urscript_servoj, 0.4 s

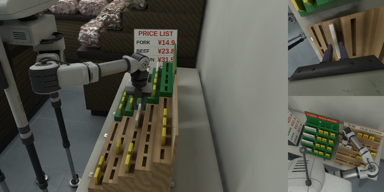R joints 70 103 -90 119 -79 84 -42, 660 -76 193, 1 0 -100, 100 1 1, 22. Torso joints 685. Base. Camera 761 -900 783, -8 84 -54, 99 11 3
servoj([1.2250, 1.7935, -1.5637, 2.0707, -1.3791, 1.4701, -0.7401])
rq_move(204)
set_torso([0.685])
set_base([0.000, 0.000, 0.0000])

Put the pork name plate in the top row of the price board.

servoj([1.2325, 1.7867, -1.5738, 2.0720, -1.3898, 1.4646, -0.7470])
